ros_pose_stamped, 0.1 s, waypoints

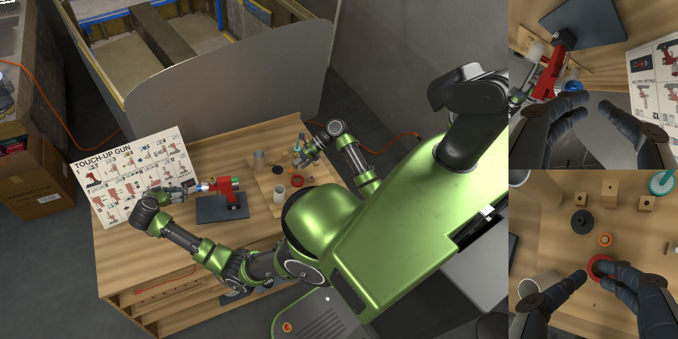R 542 -142 999, 25 20 -95, 6 -98 -19, 14, tips 0 -16 145, 12 15 147, -12 15 146. L 633 344 1075, 27 -80 -54, 86 45 -25, 11, tips 0 15 146, 12 -13 146, -12 -13 147. Base. Camera -84 457 2066, 52 -32 -79, -53 -85 -1
right_pose: {position: {x: 0.5419, y: -0.1423, z: 0.9987}, orientation: {x: -0.987, y: -0.019, z: -0.128, w: 0.097}}
right_gripper: {position: 0.0138}
right_thumb: {thumb_x: 0.0000, thumb_y: -0.0160, thumb_z: 0.1453}
right_index: {index_x: 0.0115, index_y: 0.0148, index_z: 0.1465}
right_middle: {middle_x: -0.0115, middle_y: 0.0150, middle_z: 0.1465}
left_pose: {position: {x: 0.6334, y: 0.3440, z: 1.0750}, orientation: {x: 0.401, y: 0.781, z: -0.335, w: 0.343}}
left_gripper: {position: 0.0108}
left_thumb: {thumb_x: 0.0000, thumb_y: 0.0146, thumb_z: 0.1456}
left_index: {index_x: 0.0115, index_y: -0.0133, index_z: 0.1464}
left_middle: {middle_x: -0.0115, middle_y: -0.0134, middle_z: 0.1468}
base: {forward: 0.0000, left: 0.0000, turn_left: 0.000}

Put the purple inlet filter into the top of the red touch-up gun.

right_pose: {position: {x: 0.5088, y: -0.1863, z: 1.0051}, orientation: {x: -0.997, y: 0.068, z: -0.030, w: 0.021}}
right_gripper: {position: 0.0134}
right_thumb: {thumb_x: 0.0000, thumb_y: -0.0152, thumb_z: 0.1452}
right_index: {index_x: 0.0115, index_y: 0.0145, index_z: 0.1465}
right_middle: {middle_x: -0.0115, middle_y: 0.0147, middle_z: 0.1465}
left_pose: {position: {x: 0.6330, y: 0.3443, z: 1.0754}, orientation: {x: 0.401, y: 0.781, z: -0.334, w: 0.343}}
left_gripper: {position: 0.0112}
left_thumb: {thumb_x: 0.0000, thumb_y: 0.0146, thumb_z: 0.1455}
left_index: {index_x: 0.0115, index_y: -0.0139, index_z: 0.1464}
left_middle: {middle_x: -0.0115, middle_y: -0.0133, middle_z: 0.1469}
base: {forward: -0.0001, left: -0.0002, turn_left: -0.001}
